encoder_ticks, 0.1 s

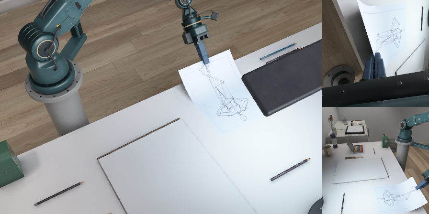R joints -57 62 89 49 30 -12, 413 294 67, 46 -48 -74, 51 -54 67, 2. Camera 611 -670 973, -24 60 -76, 95 29 -7
1397,2748,3062,2603,2389,1914,2

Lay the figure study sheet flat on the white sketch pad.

1406,2711,3075,2613,2399,1887,0
